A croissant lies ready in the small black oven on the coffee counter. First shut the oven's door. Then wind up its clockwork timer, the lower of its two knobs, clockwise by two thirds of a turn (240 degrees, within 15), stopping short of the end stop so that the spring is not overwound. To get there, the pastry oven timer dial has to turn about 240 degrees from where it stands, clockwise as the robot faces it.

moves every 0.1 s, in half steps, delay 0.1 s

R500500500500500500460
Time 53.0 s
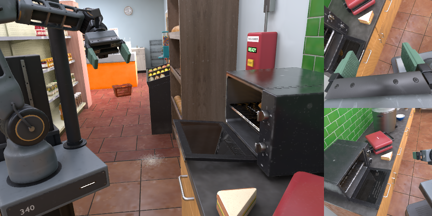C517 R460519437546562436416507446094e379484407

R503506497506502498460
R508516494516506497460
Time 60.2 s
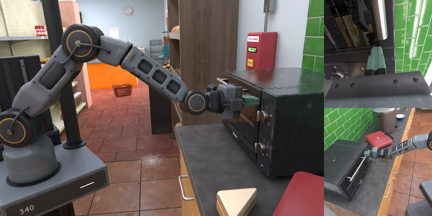C517 R568552429598505519505400501000e447505419

R499504498492498499500
R481508495485498497540
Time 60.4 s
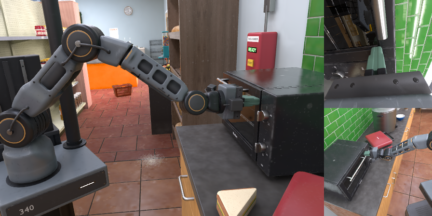C517 R568552429598505519505400502000e447505419

R460518489476498496540
R450526484468500495540
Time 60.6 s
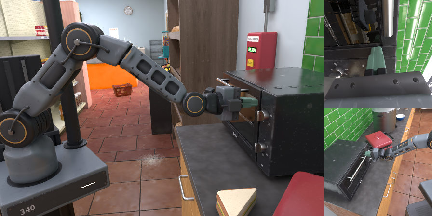C517 R565553428598505519503400509000e446504419

R457534479464500494540
R468540477464498494540
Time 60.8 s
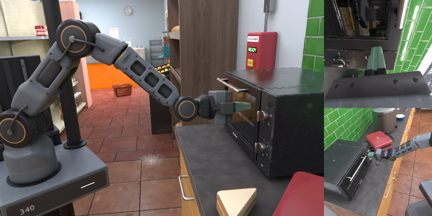C517 R560556426598505518501402522000e444502418

R478542476464498494540
R484542477465500495535
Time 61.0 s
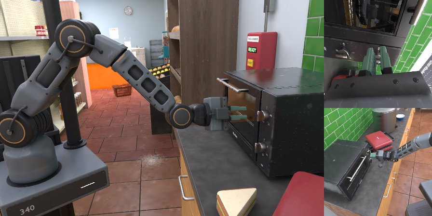C517 R557561423598505518498406535017e444502417

R488544476465500495500
R493544475464500494500
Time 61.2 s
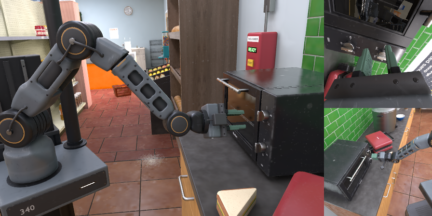C517 R555566421598506517497412548035e445503416

R498548476464500494500
R504548476465500495500
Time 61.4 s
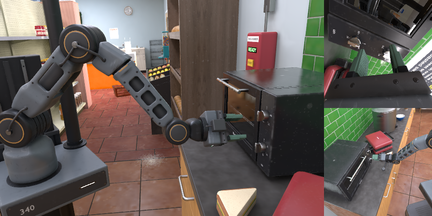C517 R555571418598505517494420559048e447505415

R514550479465500495500
R522550479468500495500
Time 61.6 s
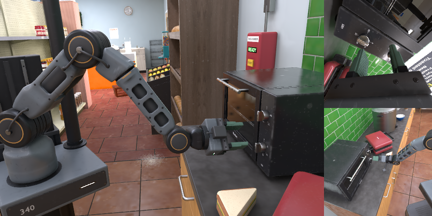C517 R555576416599505516493429570048e450508413

R524542483473500496500
R524528488482500497500
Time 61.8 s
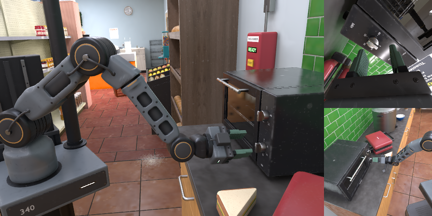C517 R558582413599505515491438578048e454513412

R515514496492500499500
hold
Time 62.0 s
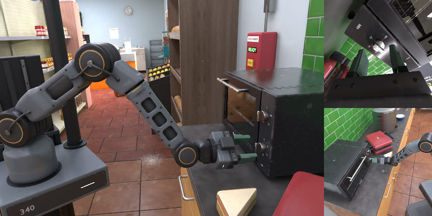C517 R561584412599505515491442581048e456517411

R500500500500500500500
hold
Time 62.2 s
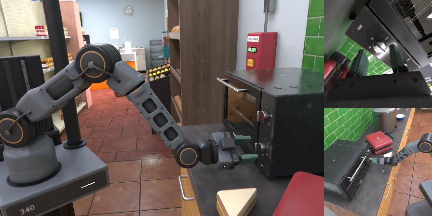C517 R561584413599505515491443581048e457517411

R503500500
R514496504
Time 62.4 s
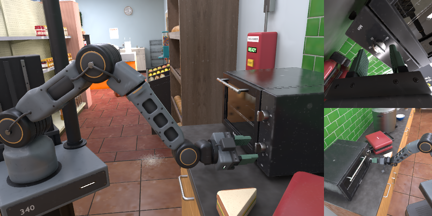C517 R561585412599505515491443581048e457517411

R526494507500500500496
R532496507
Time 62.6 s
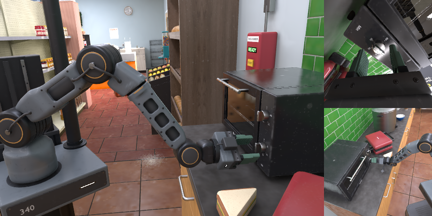C517 R563584413599505515491443581048e457518411

R529498504
R520500502
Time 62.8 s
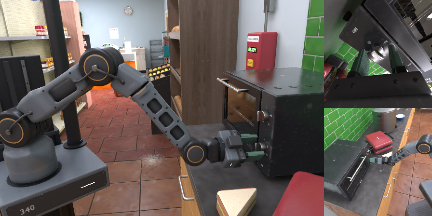C517 R567584414599505515491443581044e458519412

R513500500
hold
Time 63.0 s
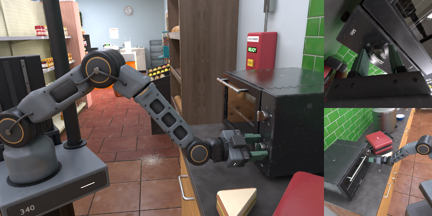C517 R569584414599505515491443581044e459521412

hold
R500498500500500500460
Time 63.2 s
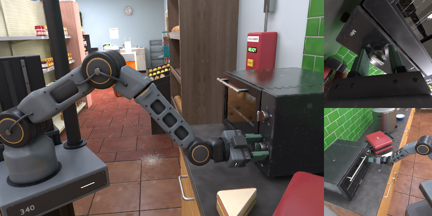C517 R569584414599505515491443581044e460522412

R500498500500500500460
R500500500500500500460
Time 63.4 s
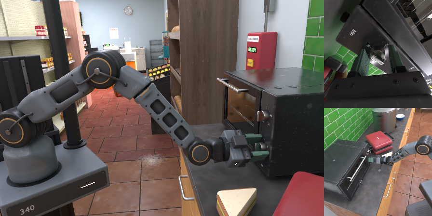C517 R569584414599505515491443581044e460521412

hold
R500500500500500500461
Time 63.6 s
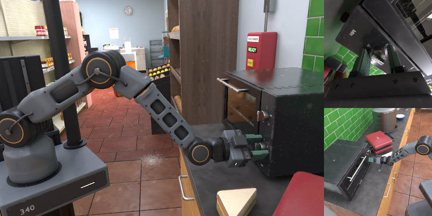C517 R569584414599505515491443581035e460521412

hold
R498498501503500500500
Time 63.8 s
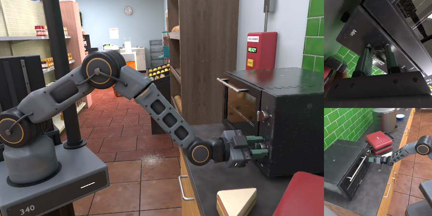C517 R569584414599505515491443581031e460522412

R498498501524502504500
R500498500552504507500
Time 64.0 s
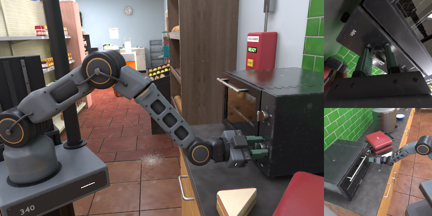C517 R569584414599505515491440580031e460522412

R500498500580506512500
R500498500599508517500
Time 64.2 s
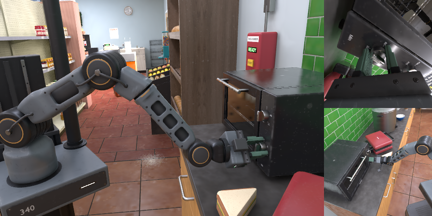C517 R569584414599503516492423563031e460522412

R498498501607510521500
R498496501608510525500
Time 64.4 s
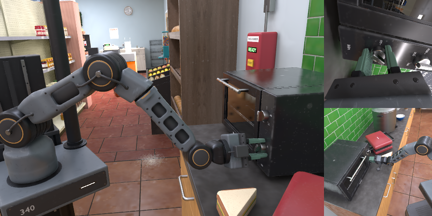C517 R569584414599501517496404529031e460523411

R501496502610508527500
R501496502610506527500
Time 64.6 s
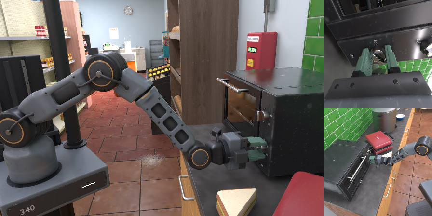C517 R569584414599501515502401489031e460523412

R501496502608502525500
R500496503610500524500
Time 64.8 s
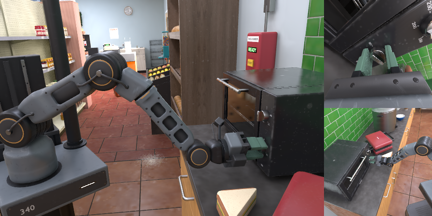C517 R569584414599501512507414450031e460523412

R500496503609498522500
R500494503610498521500
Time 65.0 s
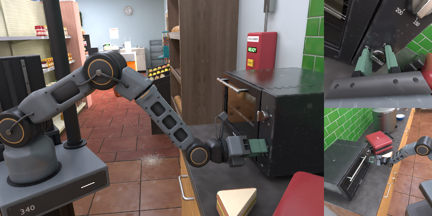C517 R569584414599503512511441420031e460522413

R501494502610498518500
R501494502609500517500
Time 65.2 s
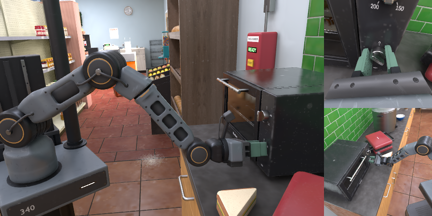C517 R569584414599504513513480403031e460522413

R501494502609502517500
R501494502609506517500
